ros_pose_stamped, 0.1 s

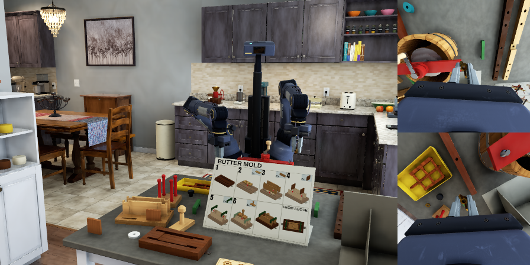R 562 -111 213, 0 1 -100, 58 82 1, 16. L 549 250 278, 0 -1 -100, 31 95 -1, 16. Base. Camera 2261 247 669, -95 -26 -18, -26 97 0
right_pose: {position: {x: 0.5622, y: -0.1107, z: 0.2128}, orientation: {x: -0.302, y: -0.953, z: -0.004, w: 0.004}}
right_gripper: {position: 0.0158}
left_pose: {position: {x: 0.5491, y: 0.2504, z: 0.2778}, orientation: {x: 0.157, y: 0.988, z: -0.004, w: 0.001}}
left_gripper: {position: 0.0157}
base: {forward: 0.0000, left: 0.0000, turn_left: 0.000}

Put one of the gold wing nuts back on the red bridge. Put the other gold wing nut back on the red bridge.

right_pose: {position: {x: 0.5544, y: -0.0825, z: 0.2399}, orientation: {x: -0.102, y: -0.995, z: -0.002, w: 0.001}}
right_gripper: {position: 0.0000}
left_pose: {position: {x: 0.5664, y: 0.2232, z: 0.2980}, orientation: {x: 0.044, y: 0.999, z: -0.004, w: 0.001}}
left_gripper: {position: 0.0000}
base: {forward: 0.0001, left: 0.0000, turn_left: 0.000}
